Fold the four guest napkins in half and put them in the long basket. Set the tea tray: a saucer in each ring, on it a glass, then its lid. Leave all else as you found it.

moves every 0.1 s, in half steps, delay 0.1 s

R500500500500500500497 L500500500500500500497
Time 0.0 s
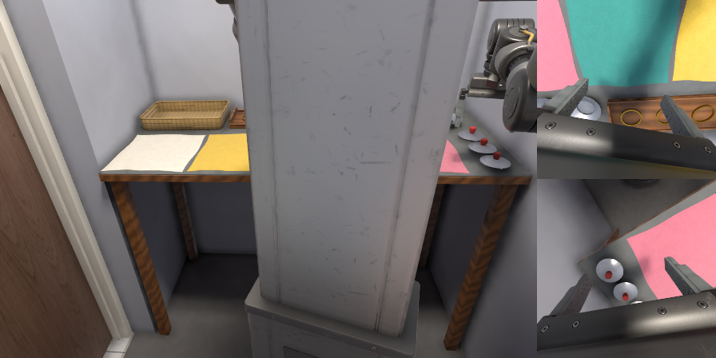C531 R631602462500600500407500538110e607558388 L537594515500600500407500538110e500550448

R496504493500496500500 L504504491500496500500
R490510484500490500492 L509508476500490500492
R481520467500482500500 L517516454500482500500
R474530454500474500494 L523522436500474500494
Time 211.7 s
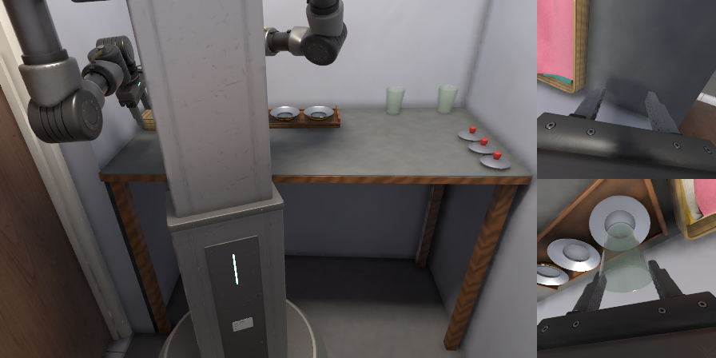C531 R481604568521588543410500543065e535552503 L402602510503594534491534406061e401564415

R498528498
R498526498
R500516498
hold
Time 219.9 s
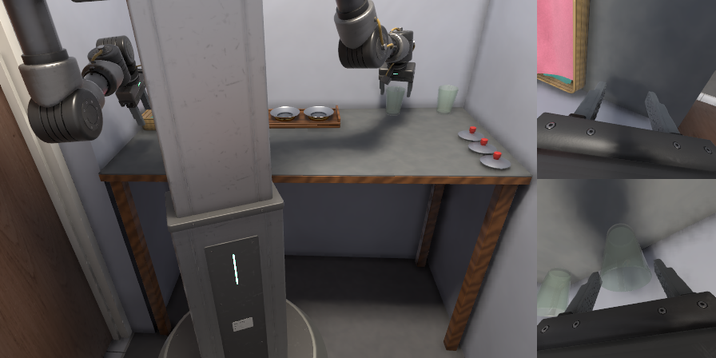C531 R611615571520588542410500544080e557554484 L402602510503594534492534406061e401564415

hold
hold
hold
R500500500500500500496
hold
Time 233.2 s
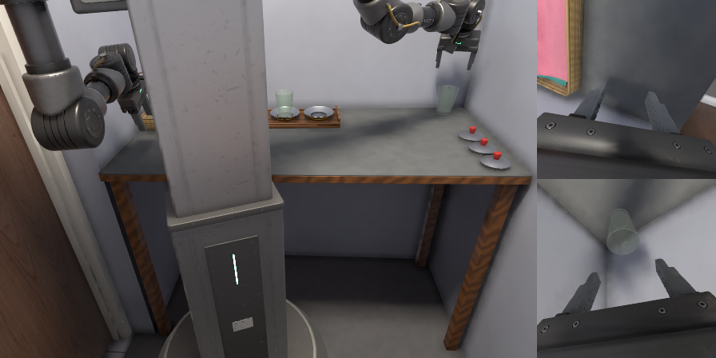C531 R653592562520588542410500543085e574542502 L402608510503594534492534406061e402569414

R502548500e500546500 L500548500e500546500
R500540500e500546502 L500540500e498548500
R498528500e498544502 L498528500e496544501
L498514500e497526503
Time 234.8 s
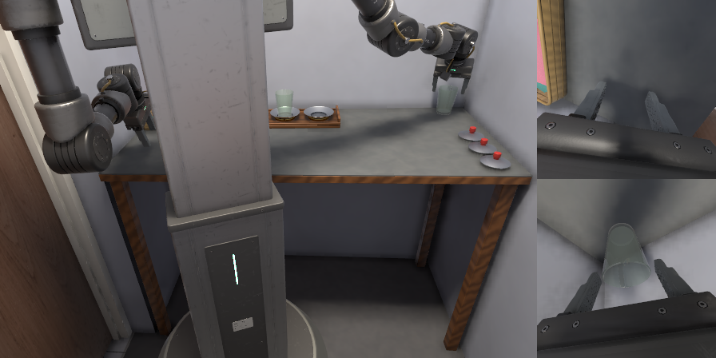C531 R656613566520588542410500543082e580549503 L402620510503594534491534406061e401581415

R503510503
R500504502
hold
hold
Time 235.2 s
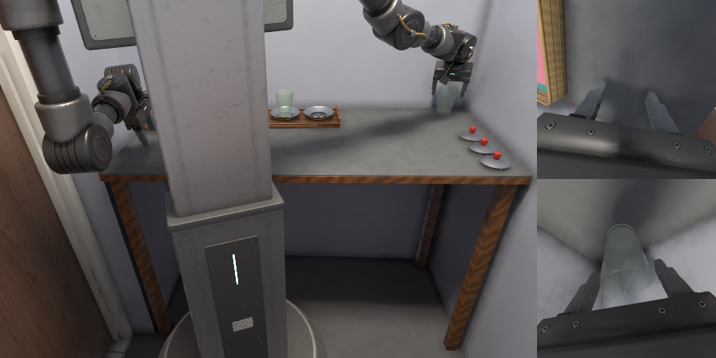C531 R656616567520588542410500543082e583546503 L402620510503594534492534406061e401581415

hold
hold
hold
R500498500
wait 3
R500498500500500500496
hold
R500498500500500500496
R498500498500500500496
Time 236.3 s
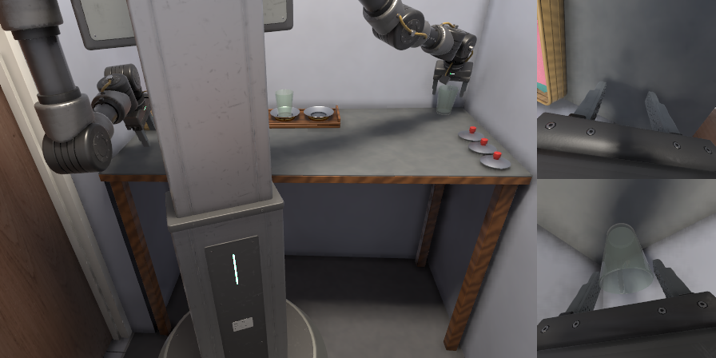C531 R656616567520588542410500543078e583546503 L402620510503594534491534406061e401581415

hold
R500500498500500500496
hold
R500500500500500500496
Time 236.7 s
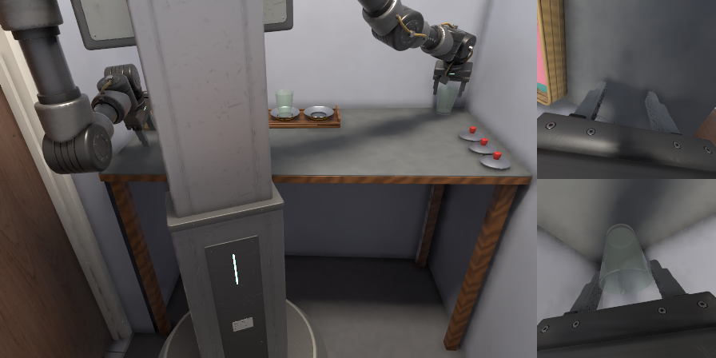C531 R656616567520588542410500543070e582546503 L402620510503594534492534406061e401581415

hold
R498500500500500500496
R500500500
R500500500500500500496
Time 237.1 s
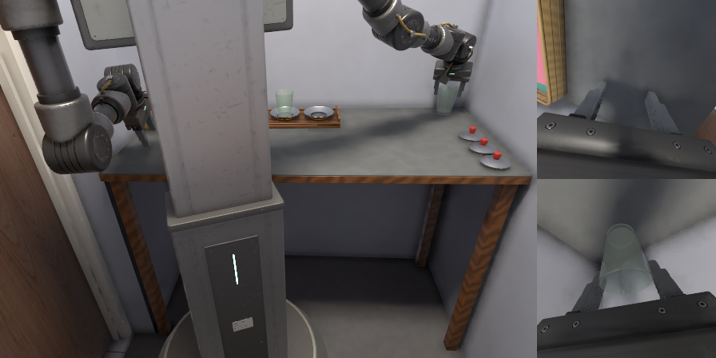C531 R656616567520588542410500543066e582546503 L402620510503594534492534406061e401581415

hold
hold
R500500500500500500505
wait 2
R500496500 L500496500
R500482500e498484500 L500482500e500484500
R500464500e498466500 L500464500e500466500
R500444500e498454500 L500448500e500452500
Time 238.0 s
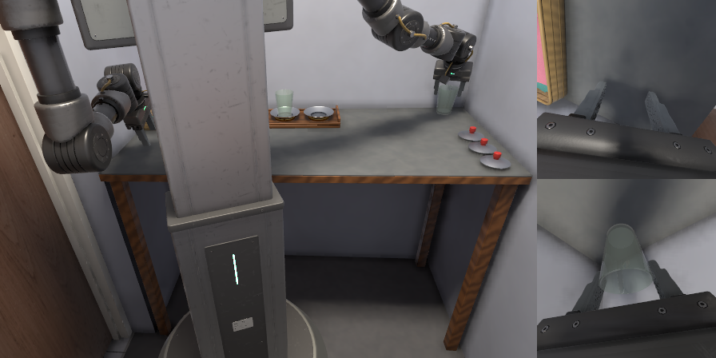C531 R656614567520588542410500543065e582544503 L402618510503594534492534406061e401579415

R500438498e494458499 L500442498e498452502
R500444498e496460499 L498446498e498454500
R500452500e498458498 L498454500e498456500
R498460500e500456500 L500462500e502456500
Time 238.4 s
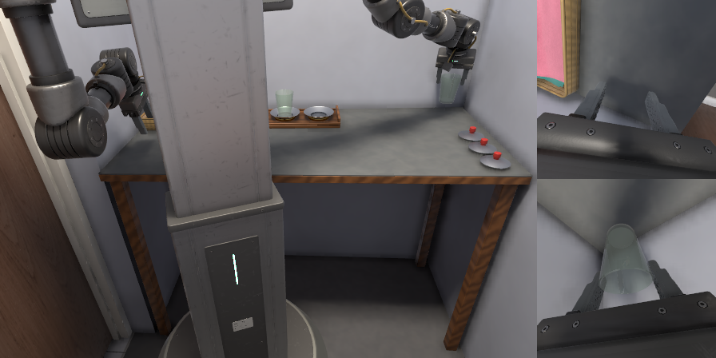C531 R656604567520588542410500543065e582537503 L402608510503594534492534407061e401572415

R500470500e504452499 L500472500e503456497
hold
hold
hold
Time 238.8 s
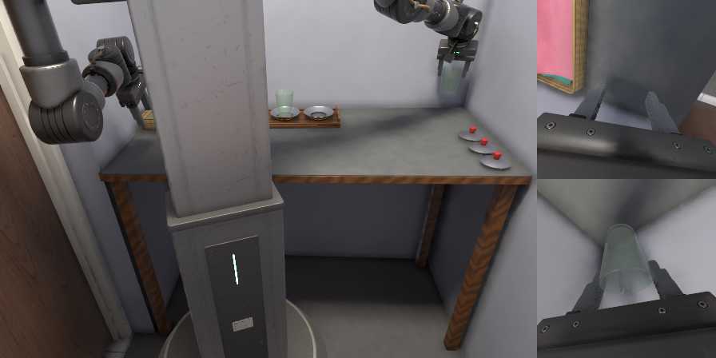C531 R656599567520588542410500543065e582529503 L402602510503594534491534406061e401564415

hold
hold
R485498499
R469498498
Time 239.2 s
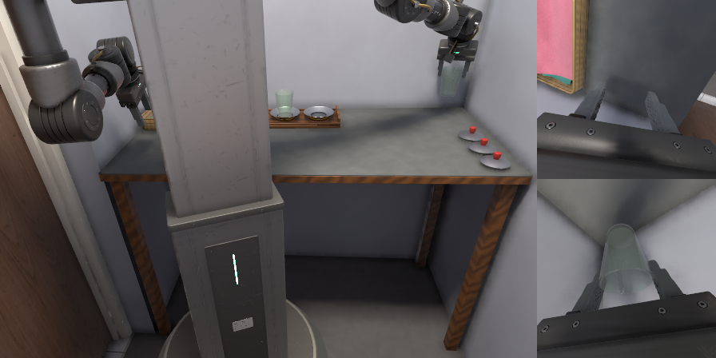C531 R656599567520588542410500543065e582529503 L402603510503594534492534406061e401565415

R448500497
R434498496
R419500495
R409498497
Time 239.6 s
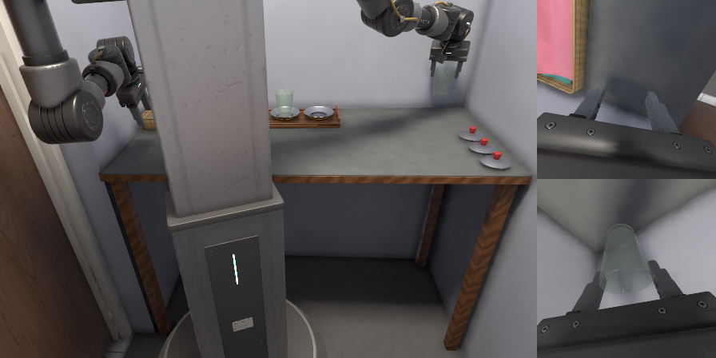C531 R648599567520589542410500543065e572539502 L402603510503594534491534406061e401565415

R407500495
R407500495
R407500495
R407500497
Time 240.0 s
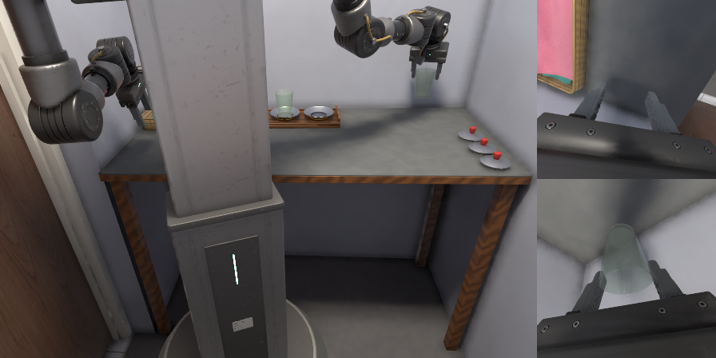C531 R631599566520588542410500543065e555550499 L402603510503594534492534406061e401565415

R407500497
R407502495
R407500495
R407500495
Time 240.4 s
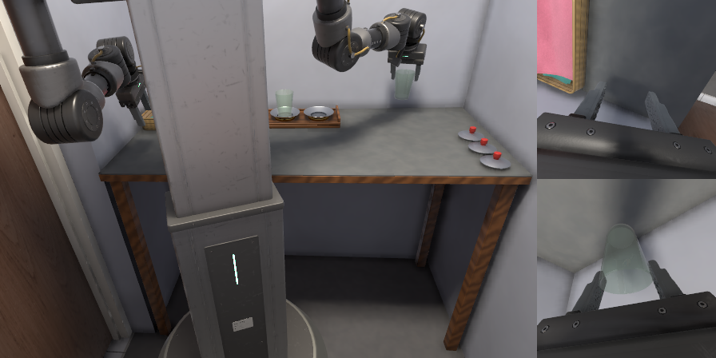C531 R613599565520588542410500543065e541556494 L402603510503594534491534406061e401565415

R407500495
R409500497
R407502495
R407500495
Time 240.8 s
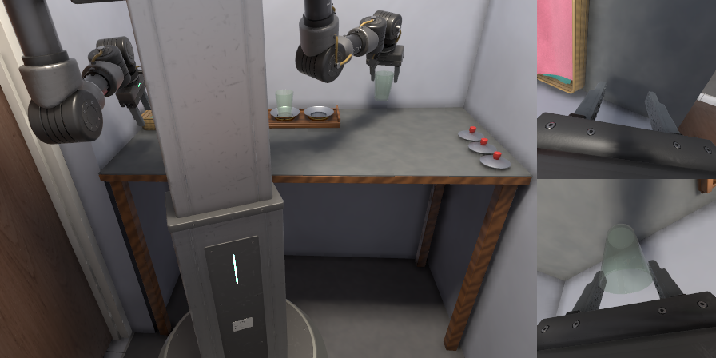C531 R593600564520588542410500543065e528562483 L402603510503594534492534406061e401565415

R407500495
R409500497
R409502497
R407500497
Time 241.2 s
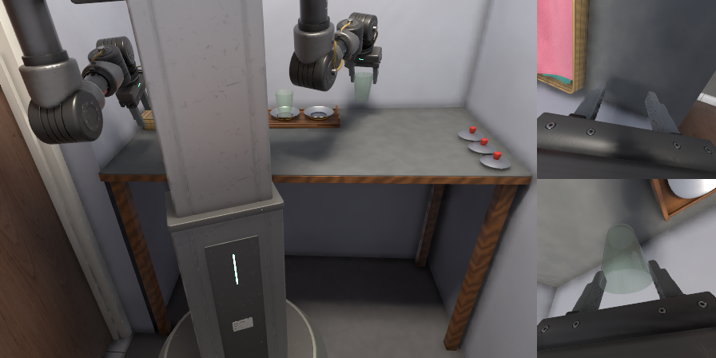C531 R577600563520588542410500543065e526564475 L402603510503594534492534406061e401565415

R407500497502500500500
R407502497e535500464
R413506496
R418508497
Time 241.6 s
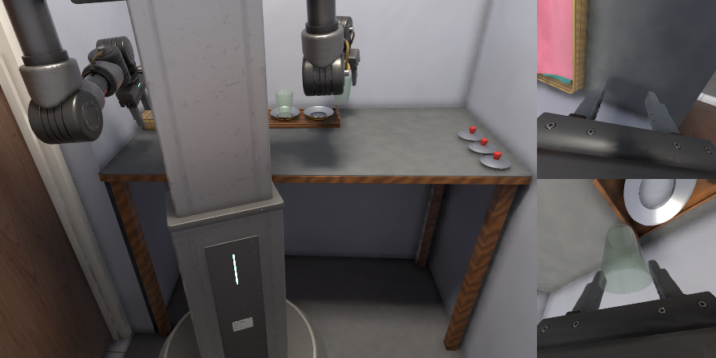C531 R557600563521588543410500544065e533564464 L402603510503594534491534406061e401564415

R430510498
R443510500
R457508501
R469506500
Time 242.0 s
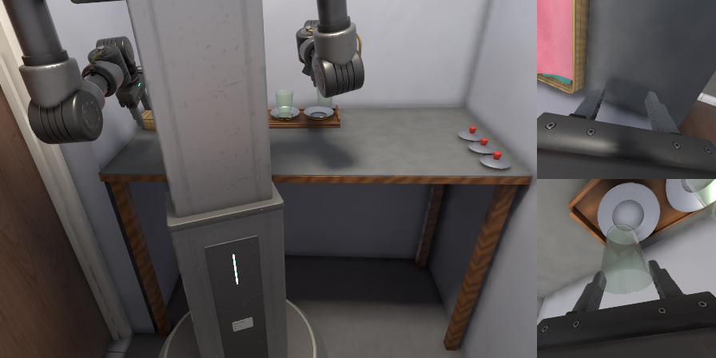C531 R545603562521588543410500543065e540563465 L402603510503594534492534406061e401564415

R482502500
hold
hold
hold
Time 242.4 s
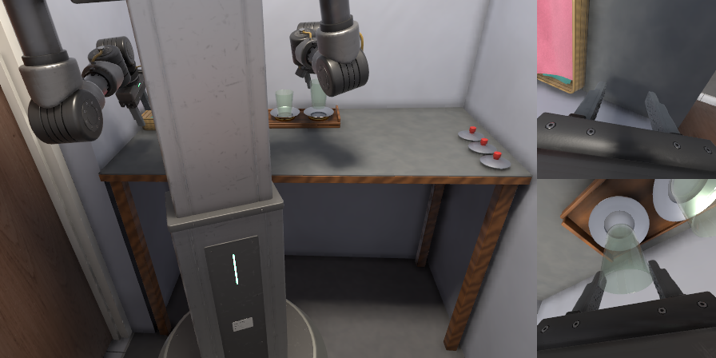C531 R541603562521588543410500543065e541563466 L402603510503594534492534406061e401564415

hold
R500512500
R500524498498500500500
R499534496
R500530498
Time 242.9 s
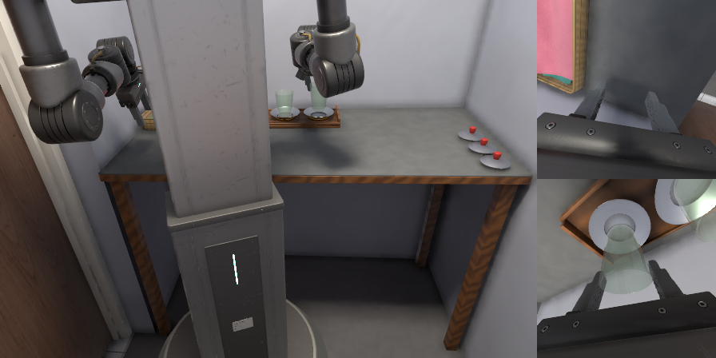C531 R541606562520588542410500543065e538563465 L402603510503594534492534406061e401564415

R500522498
R500508500
hold
hold
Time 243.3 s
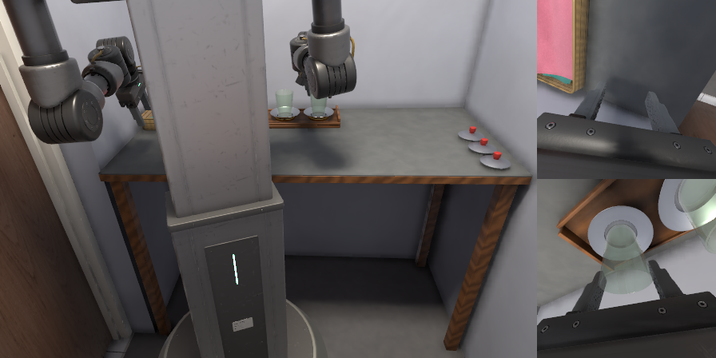C531 R541610562520588542410500543065e534564464 L402603510503594534491534406061e401564415

hold
R500500498
R500502498
R500506498
R500506500
R500506500
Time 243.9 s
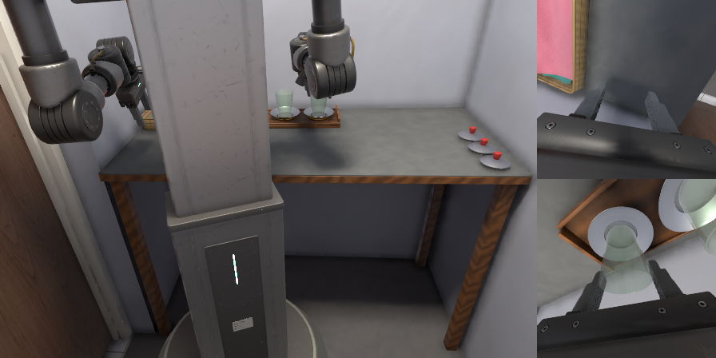C531 R541610562520588542410500543065e534564464 L402603510503594534492534406061e401564415

R500504500
R500506500
R500506500
R500506500
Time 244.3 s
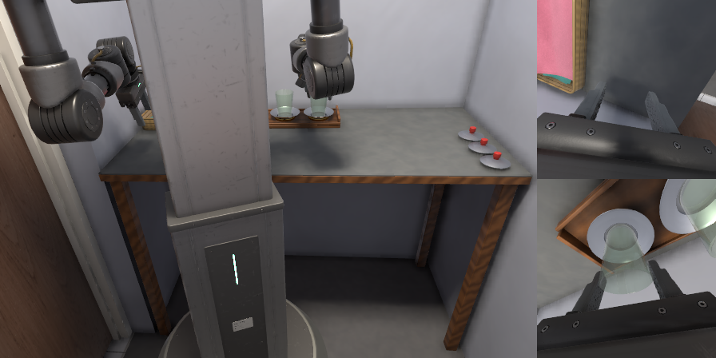C531 R541612562520588542410500543065e533564463 L402603510503594534492534406061e401564415

R500506498
R500498500
hold
hold
